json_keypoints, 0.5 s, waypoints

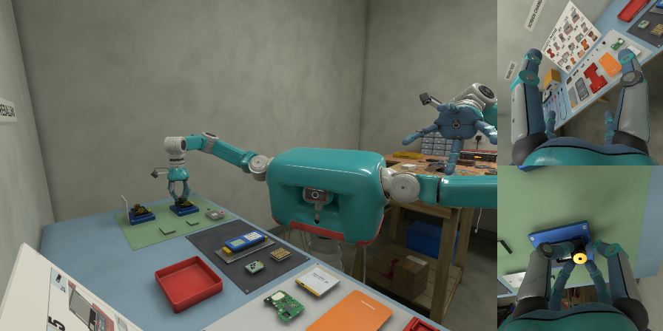R 380 -477 51, -1 0 -100, -96 -26 1, 28, tips 0 -21 124, 20 0 123, 0 20 123, -20 0 123. L 334 353 310, 89 -23 -38, -29 -95 -9, 126, tips 0 73 123, 73 0 123, 0 -73 123, -73 0 123. Base. Camera 985 318 370, -79 -58 -20, -59 81 -2
{"right": {"points": [380.5, -477.1, 171.4, 403.0, -471.0, 51.3, 356.8, -483.7, 51.5], "thumb": [0.0, -21.1, 123.5], "index": [20.3, 0.0, 122.7], "middle": [0.0, 20.3, 123.2], "ring": [-20.5, 0.0, 123.2]}, "left": {"points": [226.2, 380.6, 355.3, 312.7, 282.9, 303.1, 354.5, 422.3, 316.0], "thumb": [0.0, 72.7, 123.1], "index": [72.8, 0.0, 123.1], "middle": [0.0, -72.8, 123.1], "ring": [-72.8, 0.0, 123.1]}, "base": [0.0, 0.0, 0.000]}

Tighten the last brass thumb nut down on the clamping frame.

{"right": {"points": [381.2, -477.8, 171.6, 395.8, -477.2, 51.4, 364.0, -478.1, 51.8], "thumb": [0.0, -10.6, 123.6], "index": [12.0, 0.0, 123.6], "middle": [0.0, 13.8, 123.3], "ring": [-14.1, 0.0, 123.3]}, "left": {"points": [226.1, 380.6, 355.4, 312.5, 282.9, 303.1, 354.4, 422.3, 316.1]}, "base": [0.2, 0.0, 0.000]}
